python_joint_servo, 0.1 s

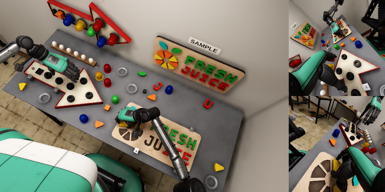R joints 45 34 -59 103 81 -69 -36, 370 0 26, -17 3 -98, 1 100 2, 22, tips 15 21 124, 15 73 125, 6 45 63, -10 43 56, -22 42 51. L joints 45 81 -43 98 118 -74 -71, 423 346 146, 1 -1 -100, -17 99 -1, 96, tips 15 12 123, 21 -106 124, 4 -106 125, -13 -107 122, -28 -104 102. Torso joints 286. Base. Camera 158 -150 960, 39 12 -91, 43 -90 7
right.servo_j([0.779, 0.600, -1.031, 1.789, 1.412, -1.207, -0.620])
right.gripper.move(0.022)
right.move_thumb(0.015, 0.021, 0.124)
right.move_index(0.015, 0.073, 0.125)
right.move_middle(0.006, 0.045, 0.063)
right.move_ring(-0.010, 0.043, 0.056)
right.move_little(-0.022, 0.042, 0.051)
left.servo_j([0.788, 1.414, -0.750, 1.716, 2.060, -1.292, -1.246])
left.gripper.move(0.096)
left.move_thumb(0.015, 0.012, 0.123)
left.move_index(0.021, -0.106, 0.124)
left.move_middle(0.004, -0.106, 0.125)
left.move_ring(-0.013, -0.107, 0.122)
left.move_little(-0.028, -0.104, 0.102)
torso.move(0.286)
base.move(0.000, 0.000, 0.000)

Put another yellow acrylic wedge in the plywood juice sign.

right.servo_j([0.780, 0.601, -1.034, 1.793, 1.404, -1.205, -0.617])
right.gripper.move(0.021)
right.move_middle(0.007, 0.045, 0.063)
right.move_little(-0.021, 0.041, 0.051)
